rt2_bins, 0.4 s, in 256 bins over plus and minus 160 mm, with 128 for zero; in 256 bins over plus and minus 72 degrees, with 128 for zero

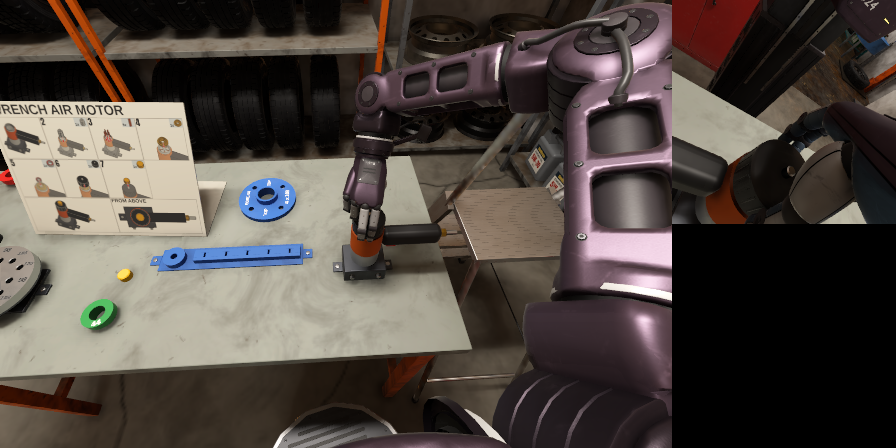R 424 -172 171, 0 1 -100, -88 47 1, 62, tips 13 2 105, 20 77 105, 5 77 105, -8 34 55, -18 33 50. Base. Camera 123 -24 584, 59 -17 -79, -28 -96 0

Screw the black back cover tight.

0 128 128 128 128 128 128 81 128 130 128 128 124 128 128 124 128 128 128 128 128 128 128 128 128 128
